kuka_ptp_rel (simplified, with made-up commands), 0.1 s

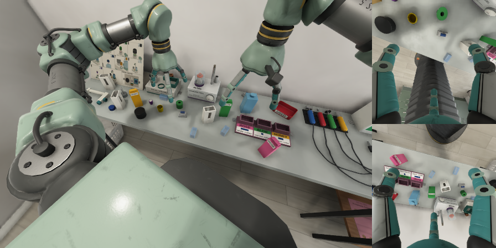R joints 102 0 -75 84 -130 134 127, 446 79 326, 0 0 -100, 0 100 0, 142, tips 0 -82 147, 71 41 147, -71 41 147. L joints 89 69 -76 110 -123 123 -17, 424 370 232, -1 -10 -99, 96 -29 2, 142, tips 0 82 147, 71 -41 147, -71 -41 147. Torso joints 429. Base. Camera 86 46 604, 48 34 -81, 58 -82 0

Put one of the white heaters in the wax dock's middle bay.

R: PTP_REL {A1 -0.11, A2 0.01, A3 0.00, A4 0.10, A5 -0.07, A6 -0.03, A7 0.08}
L: PTP_REL {A1 1.98, A2 -0.56, A3 -2.01, A4 -0.30, A5 -0.38, A6 0.07, A7 1.48}
SET_torso({t1 0.8})
